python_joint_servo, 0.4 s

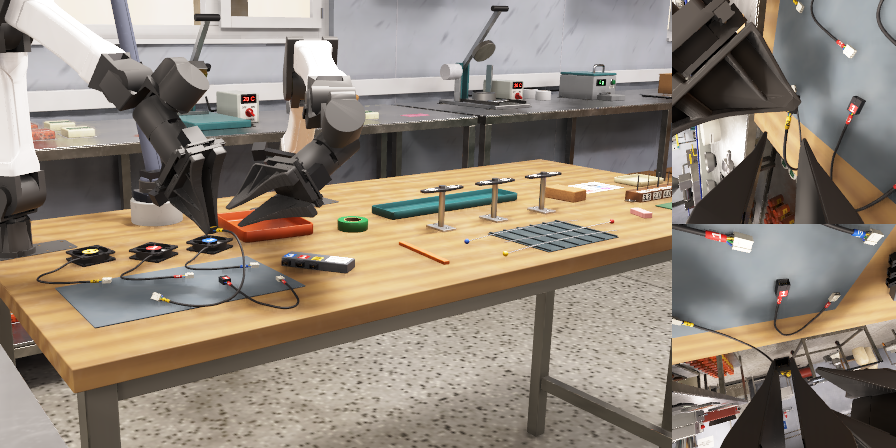R joints 27 -2 123 14 99 18, 420 -133 90, 70 17 -70, -14 99 10, 12. L joints 30 49 57 38 41 40, 451 -99 110, -5 -84 -53, 9 53 -84, 30. Camera 1400 -715 369, -74 63 -24, 64 77 1
right.servo_j([0.471, -0.030, 2.141, 0.243, 1.736, 0.309])
right.gripper.move(0.012)
left.servo_j([0.529, 0.856, 1.003, 0.663, 0.715, 0.701])
left.gripper.move(0.030)

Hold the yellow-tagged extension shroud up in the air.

right.gripper.move(0.002)
left.servo_j([0.535, 0.858, 1.032, 0.599, 0.712, 0.723])
left.gripper.move(0.023)
